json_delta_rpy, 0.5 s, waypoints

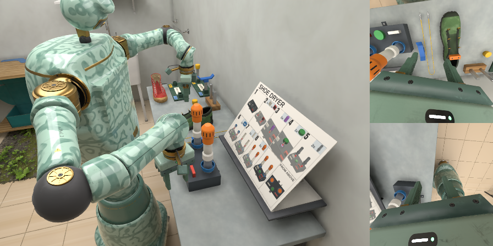R 353 -269 220, 0 0 -100, -82 -57 0, 52. L 355 229 264, -2 1 -100, 3 100 1, 66. Base. Camera 443 -743 772, -9 82 -57, 100 8 -5

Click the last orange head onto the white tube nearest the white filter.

{"done": true}
